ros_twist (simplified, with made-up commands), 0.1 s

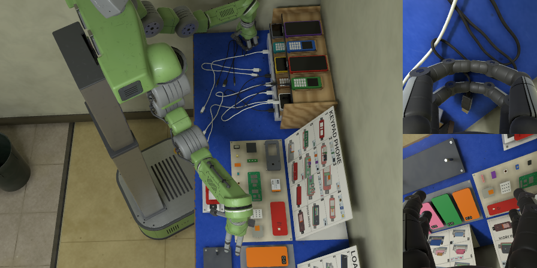R 98 -601 1007, 0 0 -100, 70 71 0, 126, tips 18 -74 147, 18 74 147, -18 74 147, -18 -74 147. L 594 190 803, -4 -1 -100, -18 98 0, 0, tips 18 5 129, 18 -5 129, -18 -6 130, -18 7 130. Base. Camera -124 -968 2527, 17 44 -88, 88 -47 -6

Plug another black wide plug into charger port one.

right_twist: {linear: {x: 0.000, y: 0.000, z: 0.000}, angular: {x: 0.00, y: 0.00, z: 0.00}}
right_gripper: {position: 0.126}
right_thumb: {thumb_x: 0.000, thumb_y: 0.000, thumb_z: 0.000}
right_index: {index_x: 0.000, index_y: 0.000, index_z: 0.000}
right_middle: {middle_x: 0.000, middle_y: 0.000, middle_z: 0.000}
right_ring: {ring_x: 0.000, ring_y: 0.000, ring_z: 0.000}
left_twist: {linear: {x: 0.024, y: -0.017, z: -0.008}, angular: {x: 0.01, y: 0.00, z: 0.67}}
left_gripper: {position: 0.000}
left_thumb: {thumb_x: 0.000, thumb_y: 0.000, thumb_z: 0.000}
left_index: {index_x: 0.000, index_y: 0.000, index_z: 0.000}
left_middle: {middle_x: 0.000, middle_y: 0.000, middle_z: 0.000}
left_ring: {ring_x: 0.000, ring_y: 0.000, ring_z: 0.000}
cmd_vel: {linear: {x: 0.000, y: 0.000}, angular: {z: 0.00}}
